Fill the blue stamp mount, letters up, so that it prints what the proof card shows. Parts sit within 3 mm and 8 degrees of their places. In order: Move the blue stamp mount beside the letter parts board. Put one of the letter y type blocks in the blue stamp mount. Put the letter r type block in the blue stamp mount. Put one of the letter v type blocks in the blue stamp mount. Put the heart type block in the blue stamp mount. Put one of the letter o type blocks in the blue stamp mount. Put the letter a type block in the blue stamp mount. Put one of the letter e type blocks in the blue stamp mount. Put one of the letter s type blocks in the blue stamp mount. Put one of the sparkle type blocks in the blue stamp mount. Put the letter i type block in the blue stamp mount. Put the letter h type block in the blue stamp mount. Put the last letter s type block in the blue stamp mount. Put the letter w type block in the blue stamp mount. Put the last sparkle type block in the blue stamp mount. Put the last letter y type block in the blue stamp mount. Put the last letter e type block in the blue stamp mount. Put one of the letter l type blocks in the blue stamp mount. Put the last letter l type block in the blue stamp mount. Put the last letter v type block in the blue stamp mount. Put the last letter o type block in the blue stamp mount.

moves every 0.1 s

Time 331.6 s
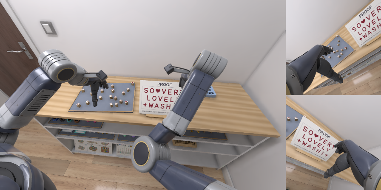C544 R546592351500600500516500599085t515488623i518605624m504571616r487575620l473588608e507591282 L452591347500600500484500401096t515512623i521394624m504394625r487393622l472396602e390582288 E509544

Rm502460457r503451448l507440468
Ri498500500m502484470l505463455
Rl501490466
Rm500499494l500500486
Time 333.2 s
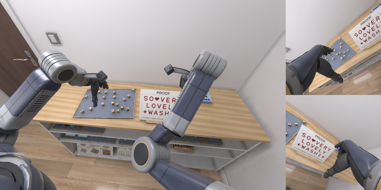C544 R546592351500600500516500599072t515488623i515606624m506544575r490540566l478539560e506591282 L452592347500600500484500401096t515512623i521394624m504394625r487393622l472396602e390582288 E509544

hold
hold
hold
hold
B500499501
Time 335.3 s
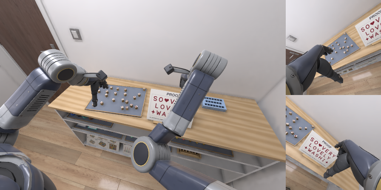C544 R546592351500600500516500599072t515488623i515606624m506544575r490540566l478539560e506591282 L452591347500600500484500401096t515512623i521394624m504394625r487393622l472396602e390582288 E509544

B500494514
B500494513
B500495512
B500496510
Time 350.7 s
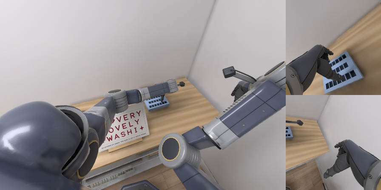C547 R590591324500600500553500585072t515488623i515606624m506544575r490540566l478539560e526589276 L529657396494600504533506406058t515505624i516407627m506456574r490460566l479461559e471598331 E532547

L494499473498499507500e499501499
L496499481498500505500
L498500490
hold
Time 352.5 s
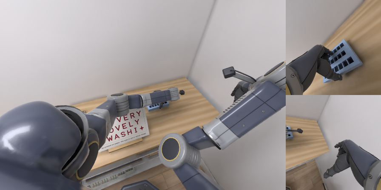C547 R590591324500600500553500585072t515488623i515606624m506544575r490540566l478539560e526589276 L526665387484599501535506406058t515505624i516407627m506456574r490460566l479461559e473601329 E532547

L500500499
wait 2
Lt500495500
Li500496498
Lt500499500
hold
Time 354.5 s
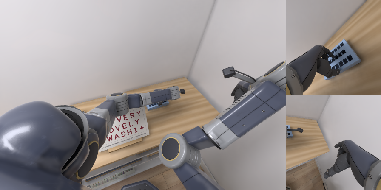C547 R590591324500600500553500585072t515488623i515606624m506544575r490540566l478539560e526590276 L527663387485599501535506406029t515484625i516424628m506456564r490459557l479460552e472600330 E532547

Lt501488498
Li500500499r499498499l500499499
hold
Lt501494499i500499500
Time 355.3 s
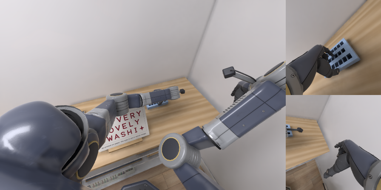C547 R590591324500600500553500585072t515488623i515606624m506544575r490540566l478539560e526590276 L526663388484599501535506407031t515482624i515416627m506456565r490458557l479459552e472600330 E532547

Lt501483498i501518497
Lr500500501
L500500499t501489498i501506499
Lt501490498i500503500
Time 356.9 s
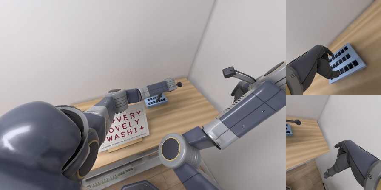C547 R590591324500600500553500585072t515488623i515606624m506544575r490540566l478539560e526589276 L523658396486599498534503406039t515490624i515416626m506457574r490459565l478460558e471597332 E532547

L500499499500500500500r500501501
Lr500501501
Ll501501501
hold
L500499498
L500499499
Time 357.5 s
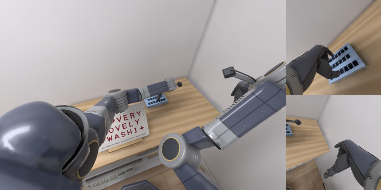C547 R590591324500600500553500585072t515488623i515606624m506544575r490540566l478539560e526589276 L524658396486599498534503406039t515490624i515416626m506457574r490460566l479461560e471597332 E532547

hold
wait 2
Lt500503500i500495499m500499501
Lt500516500i501482496m499496514r500502506l500500502
Lt500532494i503467490m498468537r498485535l500498521
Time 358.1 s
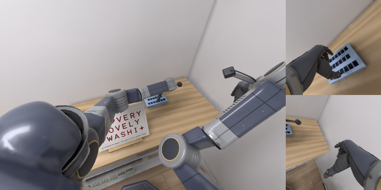C547 R590591324500600500553500585072t515488623i515606624m506544575r490540566l478539560e526589276 L524658396486599498534503406057t515501625i516404623m505455584r490462571l479462562e472597332 E532547

Lt499536487i505467487m498436537r496447548l496472543
Lt500529483i505473486m499424516r496420531l490431533
Lr500427502l489421503
Lt501506493m500476494
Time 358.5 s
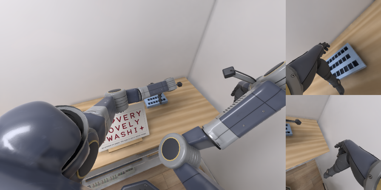C547 R590591324500600500553500585072t515488623i515606624m506544575r490540566l478539560e526589276 L524658396486599498534503406096t514536608i521371608m504376611r487379610l468388596e472597332 E532547

Li500498498m500490495r501484492l500478483
Lt500499501i500503503m500499501r500498500l503496496
L500501499t500492507i500512509m500510508r500510509l504505505
L500505500t500488509i500513510m500512509l502505505
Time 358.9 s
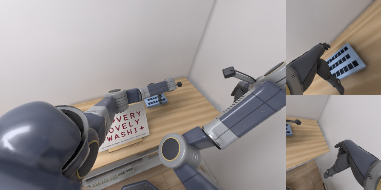C547 R590591324500600500553500585072t515488623i515606624m506544575r490540566l478539560e526590276 L524659396486599498534503406096t515531611i521378614m504378615r488377611l471381591e472597332 E532547

L500509500500500499500t500488509i500507505m500508506l501505505
L500511501t500492505i500505503m500504503r500505503l500505504
L500512501501500499500t500500501i500502501m500499500
L501513499t500509494i500501500m500500501r500501501l500501501
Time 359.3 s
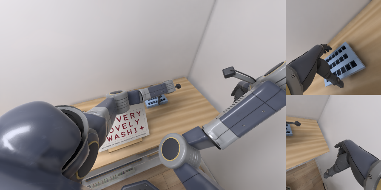C547 R590591324500600500553500585072t515488623i515606624m506544575r490540566l478539560e526589276 L524664397487599498534503406096t515523617i521384618m504382619r488384616l472388596e473598331 E532547

L500512498t500502499i500501501m500502501r500501501
L500509499
L500504499t500496502
Lt500496502
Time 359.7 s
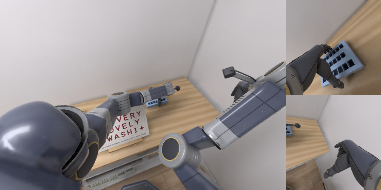C547 R590591324500600500553500585072t515488623i515606624m506544575r490540566l478539560e526589276 L524668397487599498534503406096t515524617i521385619m504385620r488384617l472387596e474600330 E532547

Lt500492503i500505502m500503501
Lt500499500i500501500m500500501
Lt501500500i500501501m500500501r500502501l500502501
Lt500494504i500502502m500504503r500505503l500505504
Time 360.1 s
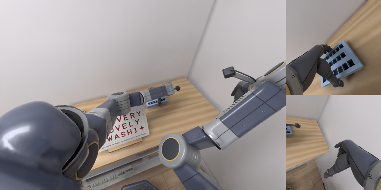C547 R590591324500600500553500585072t515488623i515606624m506544575r490540566l478539560e526589276 L524668397487599498534503406096t515520618i521387620m504385621r488386617l472388597e474600330 E532547

Lt500492505m500506503r500505503
Lt500497501i500505503m500506503r500505503l500505504
Lt500496501i500502501m500501500r500506502l500506504
Lt500483504i500508502m500503500r500503501
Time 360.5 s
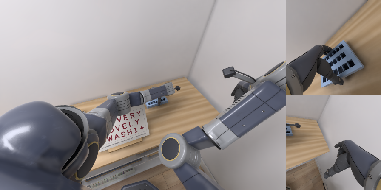C547 R590591324500600500553500585072t515488623i515606624m506544575r490540566l478539560e526590276 L524668397487599499534503406096t515516621i521389622m504390623r488391620l472395602e474600330 E532547

L500500498t500471506i500514504m500506501r500503501
Lt501464505i500517504m500509501r500504501
Lt501466504
L500499499t501467504r500506502
L500498499i499518505m500510501
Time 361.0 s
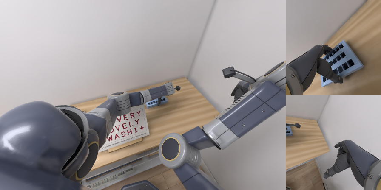C547 R590591324500600500553500585072t515488623i515606624m506544575r490540566l478539560e526590276 L524668397488599498534502406096t515512622i521390621m504390623r488390620l472396603e474600330 E532547

L500496499
L500494499
L500494499t500474504i500514504m500507501r500505501
L500494499t498483504i500510504m500505501r500504501
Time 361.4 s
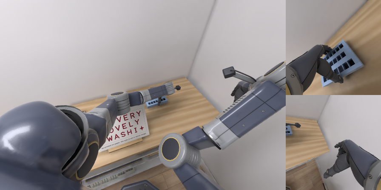C547 R590591324500600500553500585072t515488623i515606624m506544575r490540566l478539560e526589275 L524667397488599498534502406096t516513623i521389621m504390623r488390620l472396603e474599330 E532547

Lt498488503i500508503m500504501r500503501
L500496499t498492502i500506502m500502500r500502500
Lt499488503i500508503m500505501r500501500
Lt499477504i500513504m501508502r500502501
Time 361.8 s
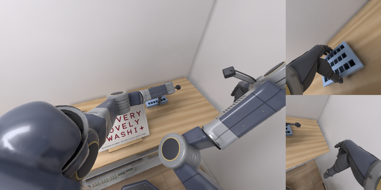C547 R590591324500600500553500585072t515488623i515606624m506544575r490540566l478539560e526589276 L524666397488599499534503406096t515513623i521390622m504390623r488392620l472396603e474599330 E532547

Lt500469503i500517504m501510501r500502501
Lr500505502
Lt501468504m500507502r500505501
Lt501471503i500517505m500513503l501505503
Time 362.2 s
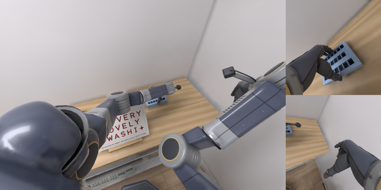C547 R590591324500600500553500585072t515488623i515606624m506544575r490540566l478539560e526590276 L524665397487599500534504406096t514506624i520395623m504392623r488397622l472396603e474599331 E532547

Lt501480503i500513505m500511503r500501500
Lt501486502i501509503m500509501
Lt501489502i501506502m500507501
Lt501491502i501503501m500506501r500499500
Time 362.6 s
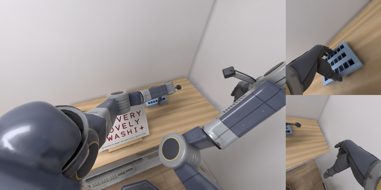C547 R590591324500600500553500585072t515488623i515606624m506544575r490540566l478539560e526590276 L524665398487599500533505406096t514508624i520397625m504393625r488398622l473401605e474599331 E532547

L498501499t500495501i500501500m500502500
L497498499t500499500i500499500m500499500
L497496501498499500500t500501500i500497499m500497499r500499500l500498499
L497496503t500502499i500495498m500495498r500497500l500497499
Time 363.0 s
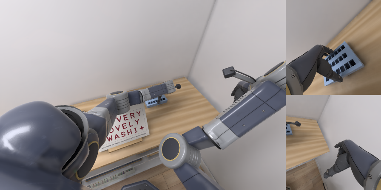C547 R590591324500600500553500585072t515488623i515606624m506544575r490540566l478539560e526589276 L524664398487599499534503406096t514510624i520397625m504392624r488397622l472400605e473599330 E532547

L498497503499499499500t500503499i500494497m500495497r500496499l500496498
Lt500509496i500487494m500491494r500490495l500493495
Lt500514493i501489494m500490493r500491495l500488492
Lt499511494i501489494m500494497r500491494
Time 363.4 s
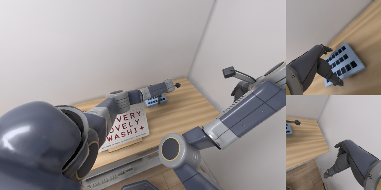C547 R590591324500600500553500585072t515488623i515606624m506544575r490540566l478539560e526589276 L523663399488599498535502406096t515521619i520389622m504381618r488387618l473391599e474598331 E532547

Li501492494m500499499r500494496
Lt501502499m500501501l499495496
Lr500498499
hold
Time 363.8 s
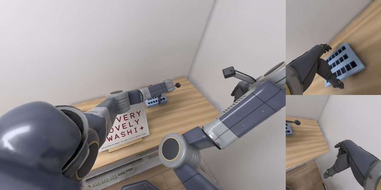C547 R590591324500600500553500585072t515488623i515606624m506544575r490540566l478539560e526589276 L523663399488599498535502406096t515524617i521382617m504382618r487382614l472385594e474598331 E532547

Lr500499500
L500501498e504497502
L501504497501499501500
L501507498
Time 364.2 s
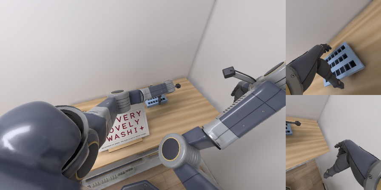C547 R590591324500600500553500585072t515488623i515606624m506544575r490540566l478539560e526590276 L524665398487599498536503407096t515525617i521382616m504382618r487381614l472385594e474598331 E532547

L500510498
L500509498
L500507498
L500504498
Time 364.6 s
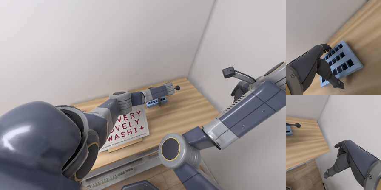C547 R590591324500600500553500585072t515488623i515606624m506544575r490540566l478539560e526590276 L524669398487599499536503407096t515525617i521382616m504382618r487381614l472385594e476599330 E532547

hold
hold
Lt500499500i500501501m500502501r500502501l500502501
Lt500494503i500504503m500505503r500506504l500505504
Lm500505503
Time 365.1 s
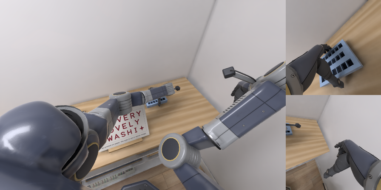C547 R590591324500600500553500585072t515488623i515606624m506544575r490540566l478539560e526590276 L524669398487599499536503407096t515522618i521384618m504385620r487385617l472388597e476599330 E532547

Li500505503m500505503r500505503l500506504
Li500505503m500505503r500506503l500505504
Li500505503m500505503r500506503l500505504
Lt500499501i500500499m500505503r500502501l500504503
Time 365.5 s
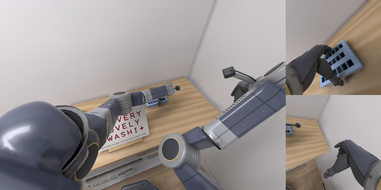C547 R590591324500600500553500585072t515488623i515606624m506544575r490540566l478539560e526590276 L523669398487599499536503407096t515518620i521388621m504390624r488390620l472394601e476599330 E532547

L500500498t500495502i500503501m500501500
Lt500484504i500508503m500503500r500503501
Lt500472505i500515505m500507500r500504501
Lt500468504i500519505m500511501r500506502
Lr500507502
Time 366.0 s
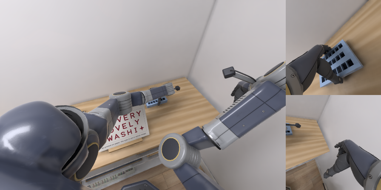C547 R590591324500600500553500585072t515488623i515606624m506544575r490540566l478539560e526590276 L524669398487599499535503407096t515513622i521389621m504390623r487390620l472396603e476599330 E532547

Lt500469504i499520506m500513502l500501500
hold
Lt500469503
hold
L499500499
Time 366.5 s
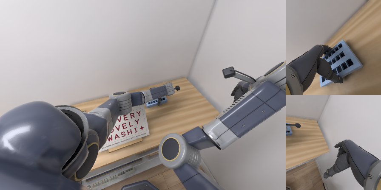C547 R590591324500600500553500585072t515488623i515606624m506544575r490540566l478539560e526590276 L524669398488599498535503406096t515512623i520387621m504390624r487389620l472397603e476599330 E532547

L499499499
L499498500
L499496500
L499495500t499471503i500523506m501515502r501509502
L500494499
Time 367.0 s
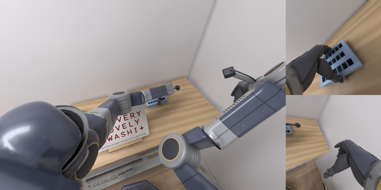C547 R590591324500600500553500585072t515488623i515606624m506544575r490540566l478539560e526590276 L523669398488599498535503406096t517512623i520387621m504390624r487389620l472397603e475599330 E532547

L500493498
L500493498
L500495499t496471503r501507502
L500497499500500500500
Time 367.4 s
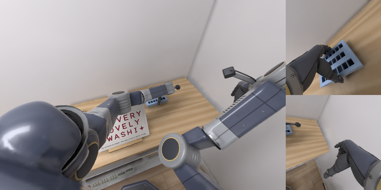C547 R590591324500600500553500585072t515488623i515606624m506544575r490540566l478539560e526590276 L523667398487599498536503407096t517512623i521388621m504390624r487390620l472397603e475599330 E532547

hold
hold
L500493498
L500487498t495471503r501508502
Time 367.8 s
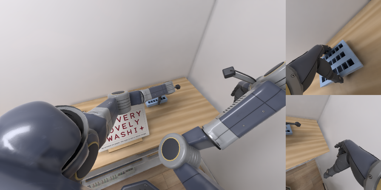C547 R590591324500600500553500585072t515488623i515606624m506544575r490540566l478539560e526590275 L523666398487599498536503407096t517512623i521388621m504390624r488390620l472397603e475598330 E532547

L499480497
L497477496500501500500
L492474493500503500500
L489474489500504500500e476497504
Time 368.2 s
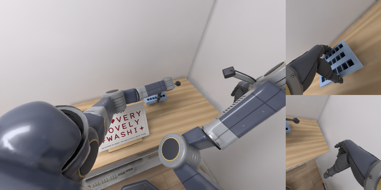C547 R590591324500600500553500585072t515488623i515606624m506544575r490540566l478539560e526590275 L521656396488599499533503406096t515513622i521388621m504390624r488390620l472397603e469598331 E532547

L486478487500504500500e475498503
L486483487500504500500
L489489489500504500500t496472503i500521506m501515502
L492493491500503501500
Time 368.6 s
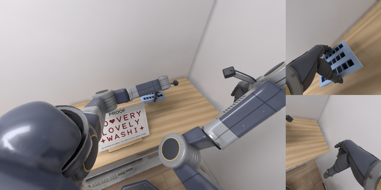C547 R590591324500600500553500585072t515488623i515606624m506544575r490540566l478539560e526589276 L516651392488599500527503404096t515513622i522388621m504390624r488390620l472397603e458598332 E532547

L495495494500502501500
L497496496
hold
hold
Lt497473503i499521505m500516502r500509503
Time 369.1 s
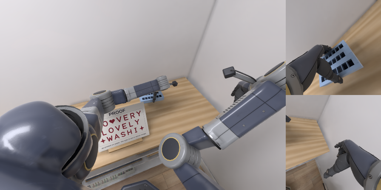C547 R590591324500600500553500585072t515488623i515606624m506544575r490540566l478539560e526589276 L514650391487599500526503403096t515513622i522388621m505390624r488390620l472397603e456599331 E532547

hold
B499501501
B495504509
Lt498473503r500510503 B486511525
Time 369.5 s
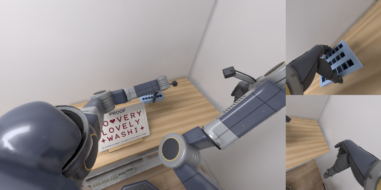C547 R589591324500600500553500585072t515488623i515606624m506544575r490540566l478539560e525589275 L514650391487599500526503403096t515513622i521389621m504390624r488390620l472397603e455599331 E532547

B476519542
L494497498500500499500 B467526555
B462529563
B460530566
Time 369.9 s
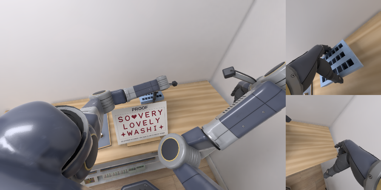C547 R589591323500600500553500585072t515488623i515606624m506544575r490540566l478539560e520589275 L514650390487599500526503403096t516513622i521389621m504390624r488390620l472397603e449599328 E532547

B462528563
B467524555
B475519543
B485512528
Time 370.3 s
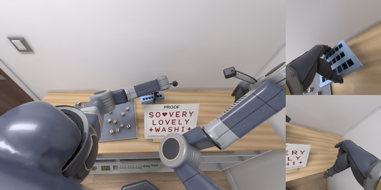C547 R591591324501600500553500585072t515488623i515606624m506544575r490540566l478539560e526589276 L516650391488599499526503403096t516513622i521389621m504390624r487390621l472397603e455599330 E532547

Lt496474503r501511503 B494505513
B496507512
B492516525
B485527542
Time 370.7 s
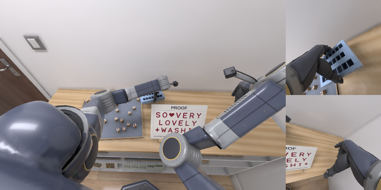C547 R589592324499600500553501585072t515488623i515606624m506544575r490540566l478539560e523589276 L514650391486599500526503403096t516513622i521389621m504391624r488391621l472397603e453598331 E532547

B479535556
B475541564
B474542567
B475539563
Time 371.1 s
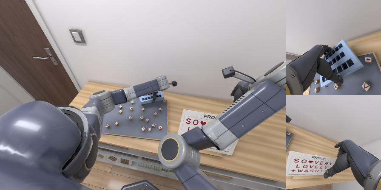C547 R590590323501600500553500585072t515488623i515606624m506544575r490540566l478539560e527589275 L515650390488599499526503403096t516513622i521389621m504391624r488391621l472397603e457599330 E532547

L505497497 B479533555
B484526543
Lt495474503i500519505m501516502 B490516527
B496506511
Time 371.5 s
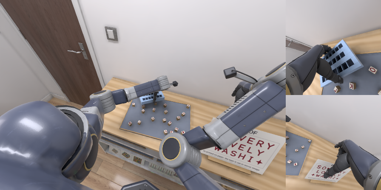C547 R591591323501600500553500585072t515488623i515606624m506544575r490540566l478539560e528589276 L516650391488599499526503403096t516513622i521389621m504391624r488390621l472397603e458599331 E532547

hold
hold
hold
hold
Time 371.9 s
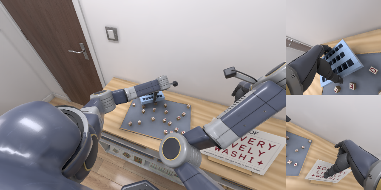C547 R590591324500600500553501585072t515488623i515606624m506544575r490540566l478539560e525589276 L514650391487599500526503403096t516513622i521389621m505391624r488390621l472397603e455599331 E532547

hold
hold
hold
hold
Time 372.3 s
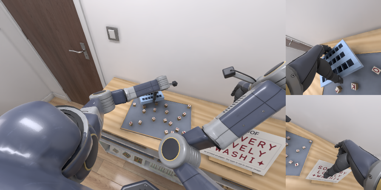C547 R590591324500600500553500585072t515488623i515606624m506544575r490540566l478539560e527590276 L515650391487599499526503403096t515513622i521389621m505391624r488390621l472397603e456599331 E532547

R505501490500502500500 L495498498500501500500
R508503480500505500500 L487498497500503500500
R513505469500508500500 L479498495500505500500
R518507460500510500500 L473497494500507500500
